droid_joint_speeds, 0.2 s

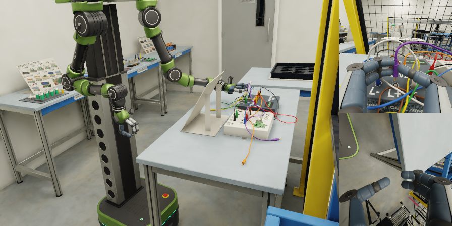R joints 0 -43 135 0 -99 -1, 258 -220 916, 55 1 -84, 84 0 55, 20, tips 0 -19 129, 12 18 130, -12 18 131. L joints 53 13 64 89 -80 -15, 578 561 982, 97 23 -2, 23 -97 -5, 5, tips 0 12 128, 12 -10 130, -12 -11 131. Torso joints 724. Base. Camera 1144 -1099 1505, -55 75 -36, 82 57 -7

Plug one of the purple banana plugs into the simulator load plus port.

[0.00, 0.00, 0.00, 0.00, 0.00, 0.00, 0.84, 0.000, 0.000, 0.000, 0.000, 0.000, 0.000, 0.000, 0.000, 0.000, -0.05, 0.12, -0.26, 0.04, 0.05, -0.14, 1.00, 0.000, 0.005, 0.000, 0.000, 0.000, 0.000, 0.000, 0.000, 0.000, 0.000, 0.000, 0.000, 0.00]
